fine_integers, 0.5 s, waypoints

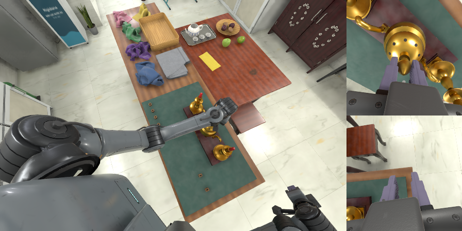R 509 -403 316, 54 -17 -82, -29 -96 0, 26. L 546 54 235, 0 0 -100, 16 -99 0, 25. Base. Camera 199 40 978, 25 26 -93, 72 -70 0
50884,-40299,31637,28870,-4336,8982,2623,54614,5357,23452,-31267,-2515,10,2453,0,0,0

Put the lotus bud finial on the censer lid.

50887,-40298,31638,28871,-4335,8981,2623,54607,5362,22670,-31200,-2512,113,3553,2,-9,0
